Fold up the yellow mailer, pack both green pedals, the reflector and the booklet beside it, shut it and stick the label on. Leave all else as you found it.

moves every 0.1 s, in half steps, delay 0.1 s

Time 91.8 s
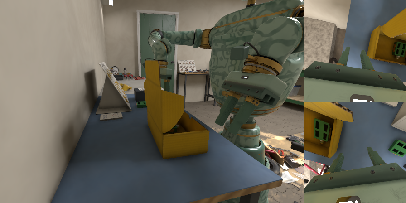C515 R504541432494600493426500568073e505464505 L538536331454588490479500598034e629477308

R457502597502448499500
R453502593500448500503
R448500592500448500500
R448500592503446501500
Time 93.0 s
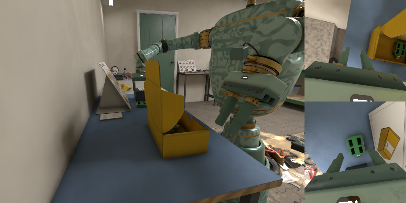C515 R481550477501600491401500486076e519473540 L538536331455589490479500598034e629477308

R502506499
R500540496e492508488
R501572493500498500500
R499572494
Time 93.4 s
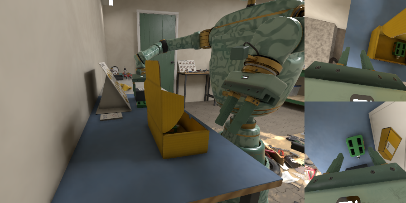C515 R481555477501600492401500486076e517476537 L538536331454589490479500598034e629478308

R501554497
R503532501
R503516501
R500506500
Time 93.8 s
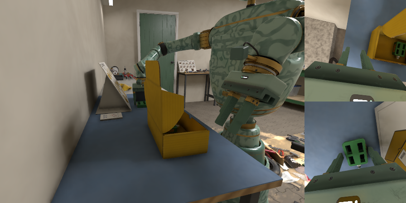C515 R482566476501600492401500485076e516479535 L538536331454589490479500598034e629477308

hold
hold
R500498500500500500477
hold
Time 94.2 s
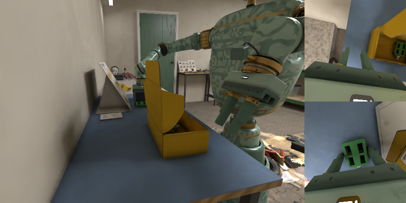C515 R481566476501600492401500485076e516479535 L538536331455589490479500598034e629477308

hold
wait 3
R503500501500500500490
R503494501
R501474502
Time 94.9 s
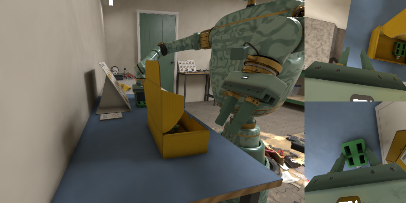C515 R482566476501600492401500485060e516479535 L538536331455589490479500598034e629477308

R500446500500502500500
R502418499500516500500
R505400496500530500500
R516404473500540500500
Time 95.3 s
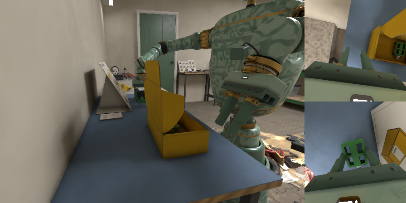C515 R481556476501600492401500490060e517475538 L538536331455589490479500598034e629477308

R533426447499544498500
R545460422499544498500e475476461
R554484407500540500500e465480439
R558496402500538500500
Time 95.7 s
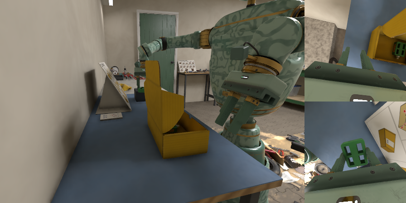C515 R489541464498600491403500524060e514468532 L538536331455589490479500598034e629477308

R559498404499538498500
R555498404499536498500
R550498399498536501500
R542498395498538501500
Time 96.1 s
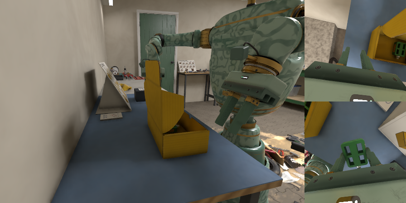C515 R500541443496600493413500549060e506466514 L538536331455589490479500598034e629477308

R532498393500538500500
R525498392499538498500
R519498390497538499500
R519498388498538501500
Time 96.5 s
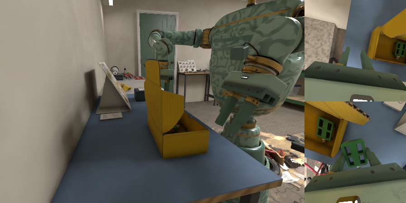C515 R507541420494600495430500571060e504465489 L538536331455589490479500598034e629477308

R519496390498538501500
R519496388498538501500
R517498389498536501500
R518498390498536501500
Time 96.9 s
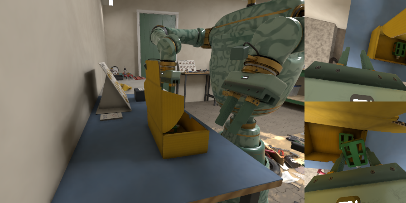C515 R511541396493600497452499588060e510465464 L538536331455589490479500598034e629477308

R516502391498536501500
R515524403498534501500
R512550422496528502500
R506580455496516502500
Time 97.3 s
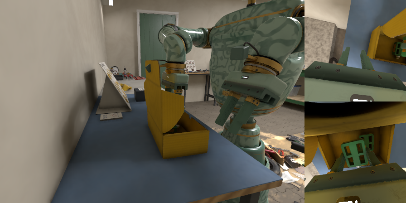C515 R514543377493600499473499596060e520469447 L538536331455589490479500598034e629477308

R500596485
R497584499
R497558503
R497532503
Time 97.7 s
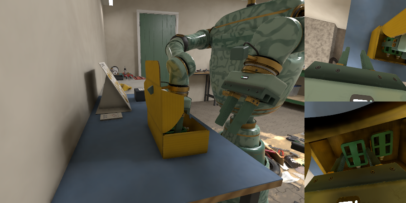C515 R515562371492600498480500598060e529484439 L538536331455589490479500598034e629477308

R499518503
hold
R498502501500500500513
hold
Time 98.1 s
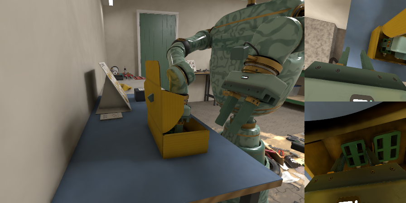C515 R515565371492600498480500598065e530485439 L538536331455589490479500598034e629477308

hold
hold
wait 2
R501454502e482462504
R501408502
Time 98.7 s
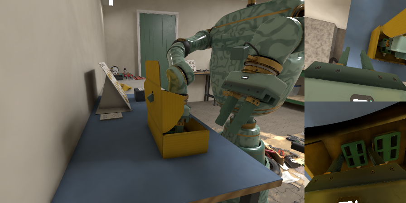C515 R515565371492600498480500598073e530485439 L538536331455589490479500598034e629477308

R500388509
R502396519
R500428553502502499500
R499464589502504499500
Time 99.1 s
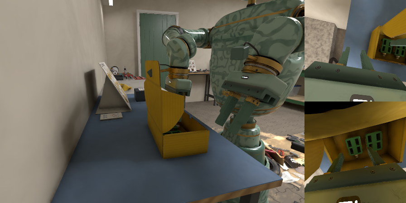C515 R515542376491600498480500598073e520468447 L538536330454588490479500598034e629477308

R498488609502506499500e442456593
R498496615502506499500e451464593
R500500615e460472594
R500500615501504497500e468474597
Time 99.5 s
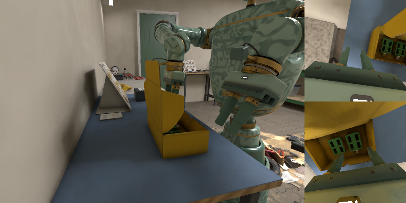C515 R514541396491600498483501599073e512461462 L538536331454589490479500598034e629478308

R500500615501506497500e474480596
R498500615502506499500
R499500613502506499500
R500500615
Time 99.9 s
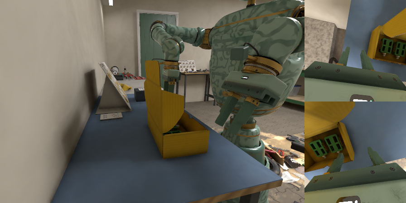C515 R514541422491600498487501599073e505456488 L538536331454589490479500598034e629478308

R501500616504504498500
R499500617504506498500
R499500613502506499500
R499500613502504499500
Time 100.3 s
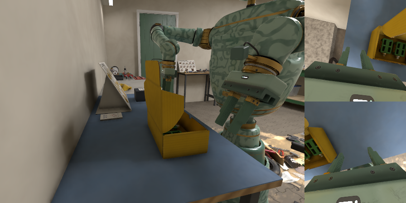C515 R514541446492600499490501600073e507456511 L538536331454588490479500598034e629477308

R500500615502504499500
R501502616502506499500e551528624
R500502615502506499500e565542626
R500502615502506499503
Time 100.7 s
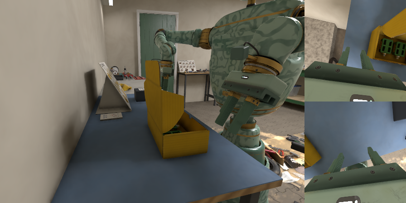C515 R514541466492600499493501600073e514458531 L538536331454588490479500598034e629477308

R500502615502504499500
R499500613502504499504
R502502614502506499500
R501502616502506499505
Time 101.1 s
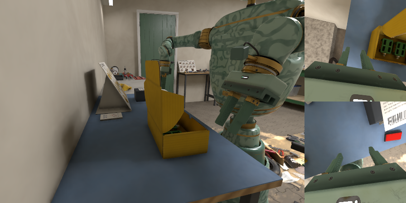C515 R514541493493600499497501600080e539469560 L538536331454588490479500598034e629477308

R500502615502506499500
R500500615502506499505
R500500615502506499500
R500506610502506499500
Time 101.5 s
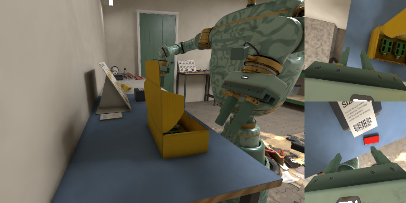C515 R513541516493600499501501600090e565476571 L538536331454588490479500598034e629477308

R502534590e565520507
R501558564503504501500e541520503
R500546533e515512500
R501518513502502499503e502504499
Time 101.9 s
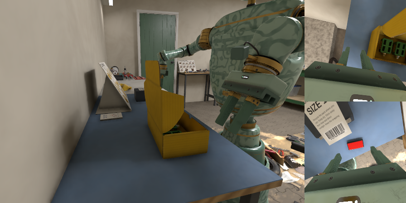C515 R513549530493600500503500600090e574479572 L538536331455589490479500598034e629477308

R501502502502500499500
hold
hold
hold
R500540496
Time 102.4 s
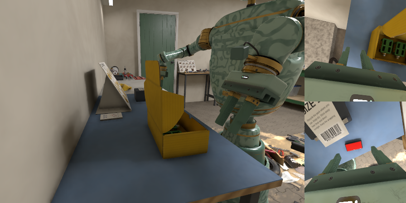C515 R513550530493600501503500600093e574479572 L538536331454589490479500598034e629477308

R500578491e456480496
R499578494e449472495
R501554497e458474495
R502532499
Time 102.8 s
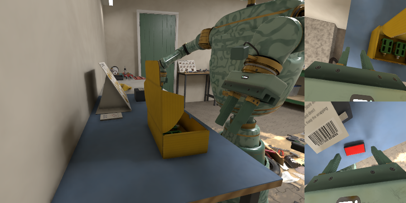C515 R513562529494600501503499600093e567476571 L538536331455589490479500598034e629477308

R500518500
R500506500
hold
hold
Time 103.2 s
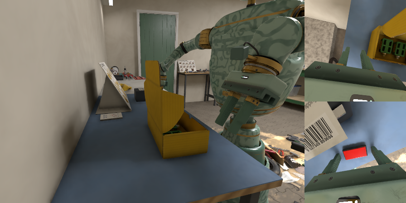C515 R513566529493600501503500600093e563474570 L538536331455589490479500598034e629477308

R500500500500500500468
hold
hold
hold
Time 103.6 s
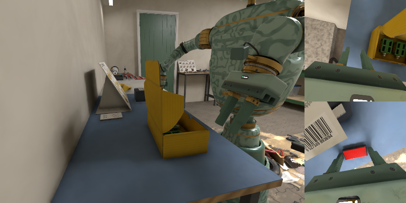C515 R513566529493600501503500600069e563474570 L538536331455589490479500598034e629477308

hold
hold
R501474502500500500490e509488505
R503446501e523482507 Le500498500
R502418499500498500500e536484507
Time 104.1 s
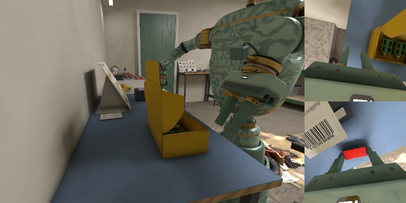C515 R513563529493600500504500600069e564474571 L538535331455589490479500598034e629477308

R502404495500496500500e538494507
R500406471500494500500
R500424443
R500456414499496498500
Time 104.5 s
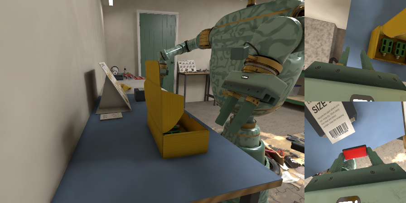C515 R513543523492600500501500600069e568471572 L538535331454588490479500598034e629477308

R500484396499494498500
R501498387500494500500
R502500386500496500500
R503498388498496501500
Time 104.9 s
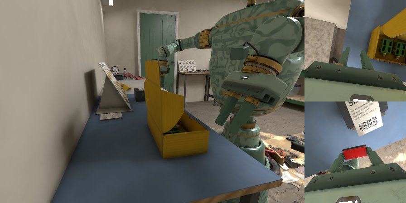C515 R513541504493600501498499600069e553470567 L538536331455589490479500598034e629477308

R503498388498494501500
R501498389e397498420
R501498389497496499500e402492409
R502498391498496501500
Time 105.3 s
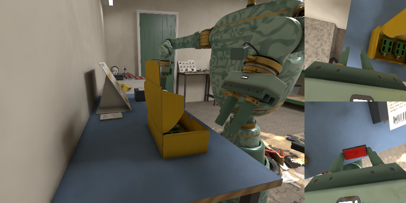C515 R514541480493600500495499600069e529470553 L538536331455589490479500598034e629477308

R503498388498496501500
R504498390498494501500
R501498389
R502498391499496498500
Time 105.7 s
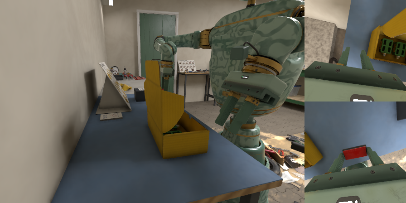C515 R514541457493600500491499600069e512469530 L538536331455589490479500598034e629477308

R501498389499496498500
R501498389498494501500
R501498389
R501498389498496501500
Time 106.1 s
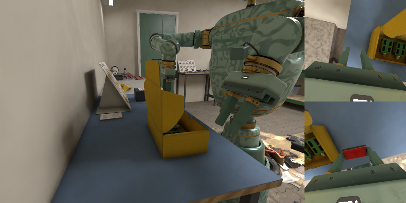C515 R514541434493600500488499599069e505469505 L538536331455589490479500598034e629477308

R501498389497496499500
R502498391497496499500
R501498389498496501500
R501498389498494501500
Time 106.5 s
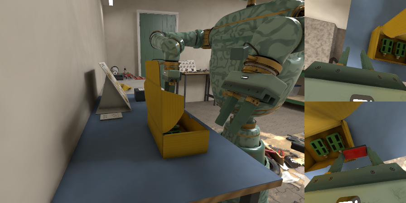C515 R515541407494600500485499599069e506470477 L538536331455589490479500598034e629477308

R500498390
R500498390496496502500
R499500393496496502500
R500508394498494501500
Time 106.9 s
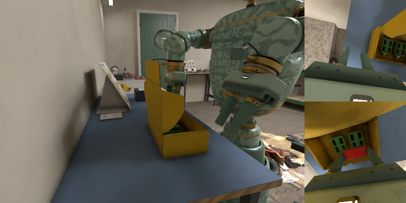C515 R515541387494600500483499598069e512471460 L538536331455589490479500598034e629477308

R498524402
R498558433
R497586470
R497578493
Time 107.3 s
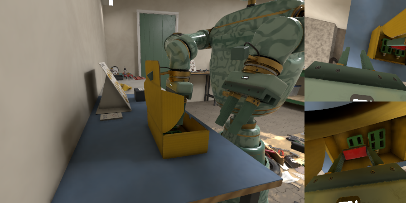C515 R516552369494600500481499598069e528482440 L538536330455589490479500598034e629477308

R496556500
R495534503
R497518503
R499506503
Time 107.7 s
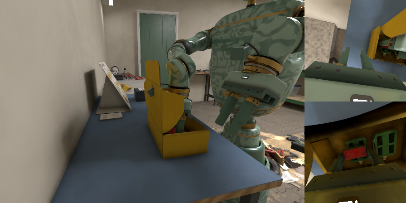C515 R515560369493600499480500598069e531487439 L538536331454589490479500598034e629477308

R499502503500498500512
hold
R500498500500500500500
R500498500
hold
